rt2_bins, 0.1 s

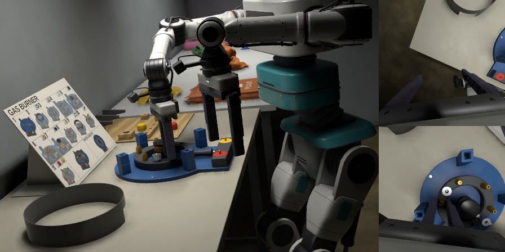R 495 36 53, 0 0 -100, 0 -100 0, 27. L 449 410 177, 0 0 -100, 5 -100 0, 128. Base. Camera 867 1586 587, -26 -92 -28, -94 31 -14

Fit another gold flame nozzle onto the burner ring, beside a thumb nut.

0 128 128 130 128 128 128 200 128 128 128 128 128 128 0 128 128 128
